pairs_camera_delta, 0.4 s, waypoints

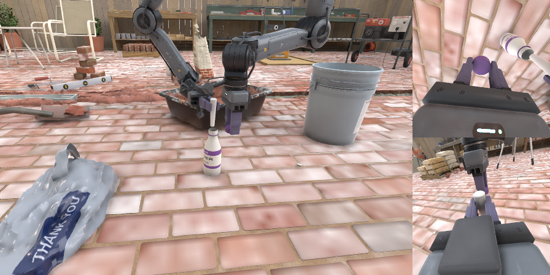R 24 -112 801, 46 43 -78, -89 18 -42, 21. L 81 -31 704, -1 90 44, -23 -43 88, 39. Base. Camera 522, 1 -90 -43

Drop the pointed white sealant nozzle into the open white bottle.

R: position x=+0 y=+29 z=+13 rotation rx=-0.1 ry=+0.2 rz=-0.4 grip=-7 | L: position x=+1 y=+0 z=+0 grip=-10
